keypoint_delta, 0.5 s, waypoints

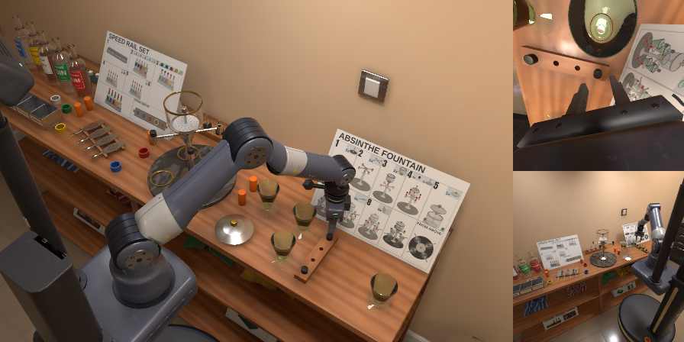R 226 1196 974, 0 100 -1, 9 1 100, 42. Base. Camera 1290, 0 71 71, 100 0 0

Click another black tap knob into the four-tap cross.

R500558498 B500500500
